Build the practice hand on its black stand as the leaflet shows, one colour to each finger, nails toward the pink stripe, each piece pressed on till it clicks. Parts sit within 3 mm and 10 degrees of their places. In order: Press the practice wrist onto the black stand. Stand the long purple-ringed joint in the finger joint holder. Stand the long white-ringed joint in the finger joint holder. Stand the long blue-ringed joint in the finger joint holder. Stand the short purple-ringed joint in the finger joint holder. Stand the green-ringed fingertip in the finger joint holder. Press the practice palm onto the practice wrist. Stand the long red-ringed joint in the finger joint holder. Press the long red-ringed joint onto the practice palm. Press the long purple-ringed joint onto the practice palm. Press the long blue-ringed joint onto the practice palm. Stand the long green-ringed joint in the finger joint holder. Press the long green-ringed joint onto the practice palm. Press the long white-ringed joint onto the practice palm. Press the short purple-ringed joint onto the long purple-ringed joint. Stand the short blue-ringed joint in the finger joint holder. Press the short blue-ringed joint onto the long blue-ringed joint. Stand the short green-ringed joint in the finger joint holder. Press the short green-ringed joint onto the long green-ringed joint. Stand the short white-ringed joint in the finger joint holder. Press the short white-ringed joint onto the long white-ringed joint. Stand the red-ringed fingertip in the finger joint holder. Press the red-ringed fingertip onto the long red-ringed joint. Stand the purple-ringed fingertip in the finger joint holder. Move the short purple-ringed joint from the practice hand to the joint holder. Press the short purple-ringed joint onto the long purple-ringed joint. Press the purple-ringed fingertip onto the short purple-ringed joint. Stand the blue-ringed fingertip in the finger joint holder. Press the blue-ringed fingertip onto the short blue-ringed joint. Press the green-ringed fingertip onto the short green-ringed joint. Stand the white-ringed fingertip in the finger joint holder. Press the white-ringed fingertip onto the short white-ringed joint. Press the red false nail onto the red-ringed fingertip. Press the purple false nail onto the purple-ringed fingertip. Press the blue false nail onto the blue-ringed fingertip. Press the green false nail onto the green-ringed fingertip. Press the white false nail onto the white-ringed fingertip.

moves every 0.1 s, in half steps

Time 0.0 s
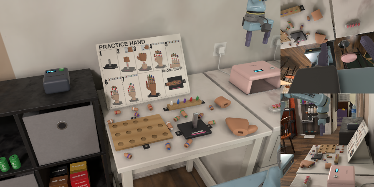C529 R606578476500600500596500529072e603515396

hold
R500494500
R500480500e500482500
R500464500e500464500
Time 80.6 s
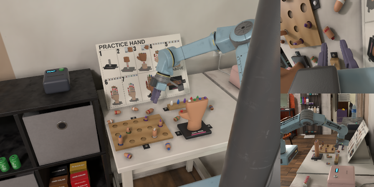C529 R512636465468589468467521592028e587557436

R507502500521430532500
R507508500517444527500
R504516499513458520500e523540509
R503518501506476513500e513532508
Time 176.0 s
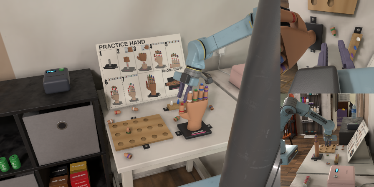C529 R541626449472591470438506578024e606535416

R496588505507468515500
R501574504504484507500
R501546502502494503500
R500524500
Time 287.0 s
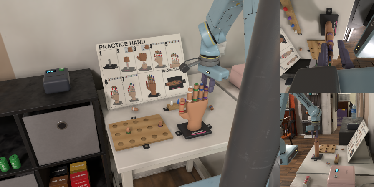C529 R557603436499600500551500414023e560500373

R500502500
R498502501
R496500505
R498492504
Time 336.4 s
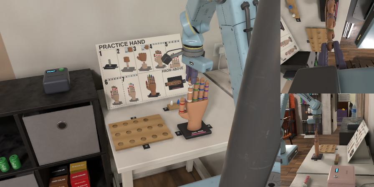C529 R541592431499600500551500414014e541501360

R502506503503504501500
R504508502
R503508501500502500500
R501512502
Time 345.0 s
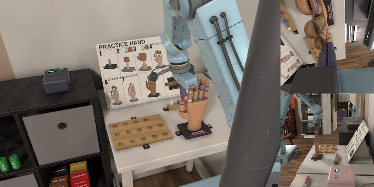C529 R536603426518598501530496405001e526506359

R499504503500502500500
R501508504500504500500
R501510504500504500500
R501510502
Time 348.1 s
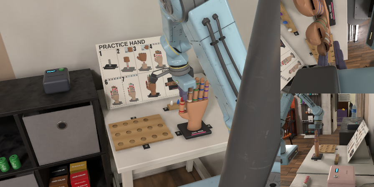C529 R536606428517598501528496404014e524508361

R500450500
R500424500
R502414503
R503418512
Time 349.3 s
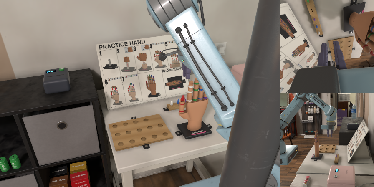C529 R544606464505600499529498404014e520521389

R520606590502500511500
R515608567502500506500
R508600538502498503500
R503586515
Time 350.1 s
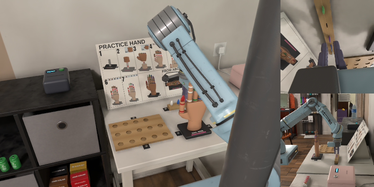C529 R547636477500600500530500405014e520541413

hold
hold
R501500497
R502504496
R502514496
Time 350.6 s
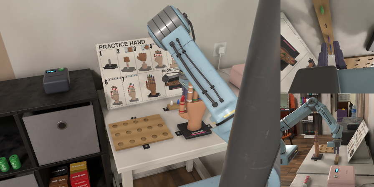C529 R547637476500600500530500405014e520541413

R502524496500502500500
R501522497
R501514497500500500486
R500506500
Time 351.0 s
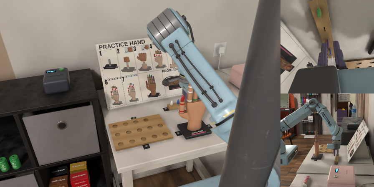C529 R547641475500600500529500404013e520543414

hold
hold
hold
hold
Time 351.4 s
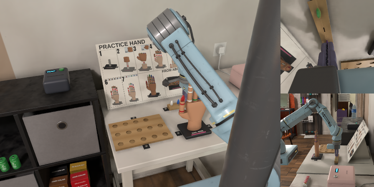C529 R547641475500600500529500404001e520543414

hold
R499494503
R499482503
R498456501
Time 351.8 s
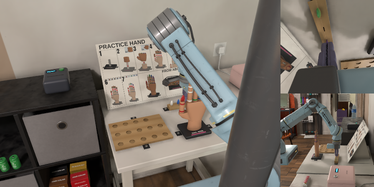C529 R547640475500600499529499404001e520542414

R498432501
R501412497e503460467
R501404494
R505398478
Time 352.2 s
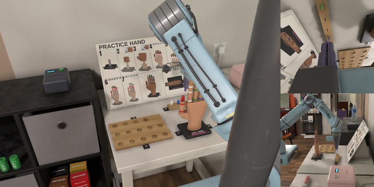C529 R547622475500600500529500404001e521533407

R512394456499500498500
R520396428
R524400408497500499500
R528410396494500499500
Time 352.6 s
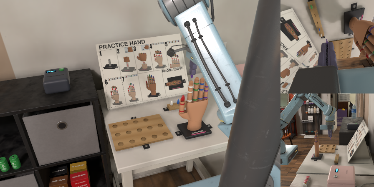C529 R551599461500600500529500404001e527516389

R529422390
R527450394494500499500e547444400
R524476405
R516494432
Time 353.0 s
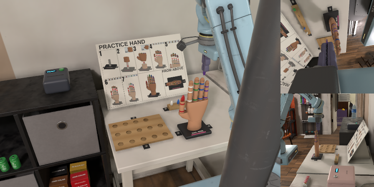C529 R557587439501600497530497405001e538503367

R510500457497500499500
R504510481
R501516494
R501516497
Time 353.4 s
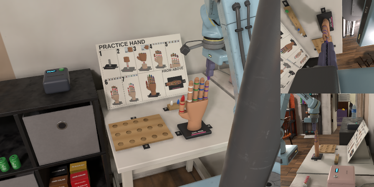C529 R558588433501600496530496405001e541501364

R500512500
R500506500
hold
hold
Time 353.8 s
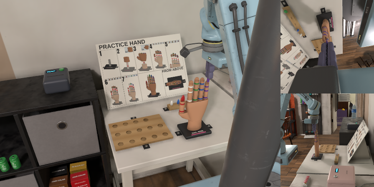C529 R558590433501600496530496405001e540502364

hold
R499504503500502500500
R499508506
R499510506498502501500
R499510503
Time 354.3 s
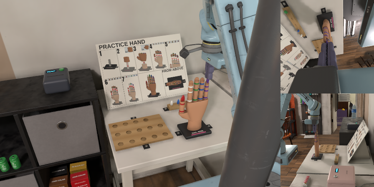C529 R558592434501600496528496404001e539503366

R500508500
R499506498
R499504498
R500502500
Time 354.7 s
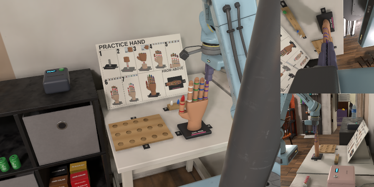C529 R558593434501600496528496404001e538503367

hold
hold
R500502500
R500504500
R500508500
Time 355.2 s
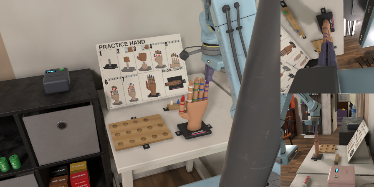C529 R558593434501600496528496404001e538503367

R500512500
R500514500
hold
R500508500
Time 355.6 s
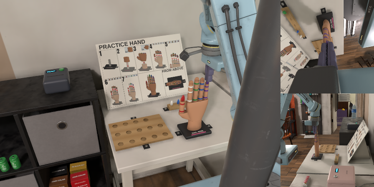C529 R558594434500600496528496404001e538503367

R500504500
R500500500
R500498500
R500496500
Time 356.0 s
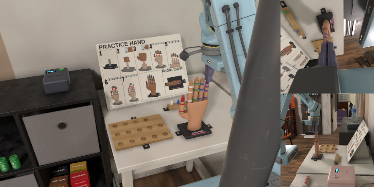C529 R558594434501600495528495404001e538503367

hold
hold
R500500500
R500500500500500500510
R500502500500500500508
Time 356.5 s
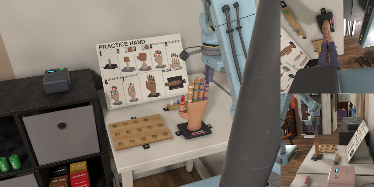C529 R558594434501600495528495404011e538503367

hold
hold
R500500500
R499500503
R499498506
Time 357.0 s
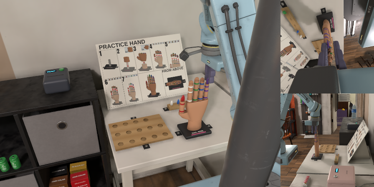C529 R558594434501600495528495404014e538503368

R498490504
R499478503
R495464508
R490458521
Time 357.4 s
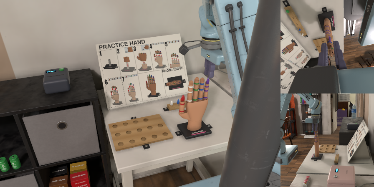C529 R557588436501600495528496404014e539502366

R481478544502500499500
R470506567503500501500
R460540586503498501500
R457564592503498501500e436564592
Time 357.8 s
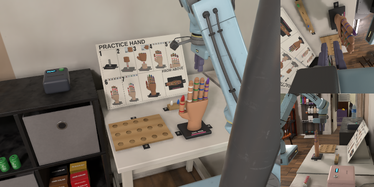C529 R550592451501600497529497404014e532508377

R456584598504500499500
R455594596506500501500
R462600584
R470602567503498501500
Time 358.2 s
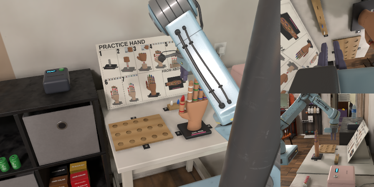C529 R541612470500600499529498404014e521525397

R481600541
R491596520503500501500
R495586508
R498570501e484538523
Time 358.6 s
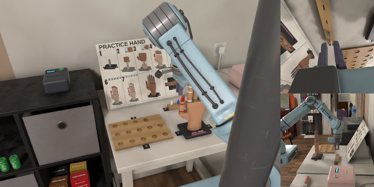C529 R539632474500600500529499404014e517538408

R502546499
R500522500
R500508500
hold
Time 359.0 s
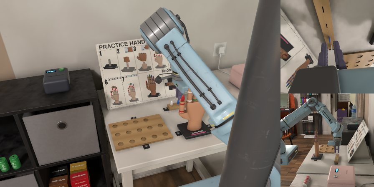C529 R539637474500600500529500404014e515541410

hold
hold
R501500497
R501504494
R501512494501498502500
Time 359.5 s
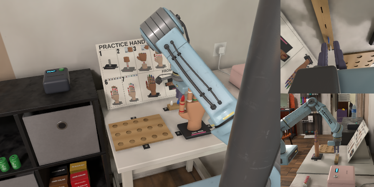C529 R540637474500600500529500404014e515541410

R499520496
R501520497500500500500
R500514500500500500486
R500506500500500500500
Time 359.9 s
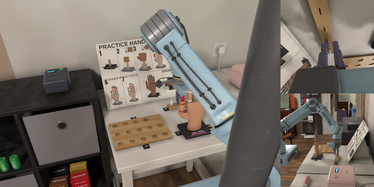C529 R540641473500600500530500405008e515543411

hold
R500500500
hold
hold
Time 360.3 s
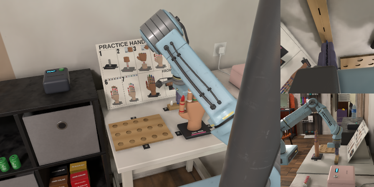C529 R540641473500600500530500405001e515543411

hold
R499494503
R500482500
R500456500
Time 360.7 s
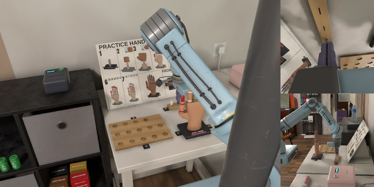C529 R540638473500600500530500405001e515542410

R500432500
R500412500
R502400496
R506396480
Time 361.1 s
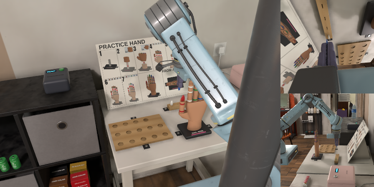C529 R540621473500600500530500405001e518532403

R513394461e517440441
R523396433497500499500e524430423
R530398411496500498500
R535402396496500498500
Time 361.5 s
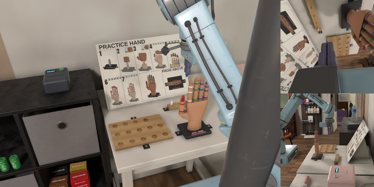C529 R545595457500600500530500405001e524516386

R534412392494500499500
R533438397
R532462405494500499500
R524484430e548470438
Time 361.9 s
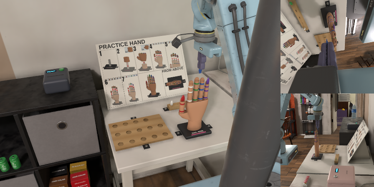C529 R552583435501600497530497405001e539502364

R515500457
R506510480
R502516492
R500516500
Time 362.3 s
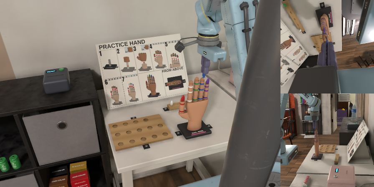C529 R553585431501600496530496405001e543500360

R500514500
hold
hold
hold
R499502503500502500500
